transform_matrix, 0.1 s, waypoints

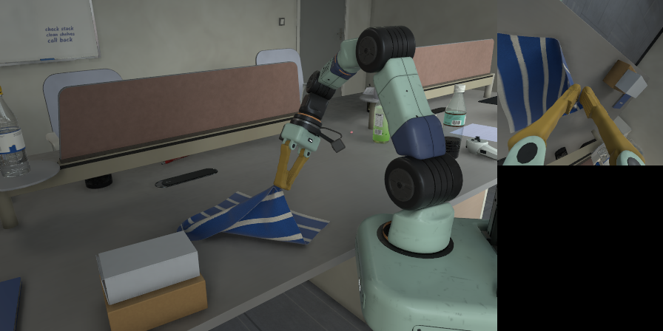R 296 -158 142, 33 40 -86, 45 73 51, 2. Camera 212 584 471, 19 -91 -36, -98 -19 -4
matrix: -0.832 0.447 0.329 0.296 0.551 0.732 0.400 -0.158 -0.062 0.514 -0.855 0.142; gripper: 0.002

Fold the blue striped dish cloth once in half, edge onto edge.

matrix: -0.885 0.331 0.327 0.275 0.458 0.741 0.491 -0.177 -0.079 0.585 -0.807 0.131; gripper: 0.005
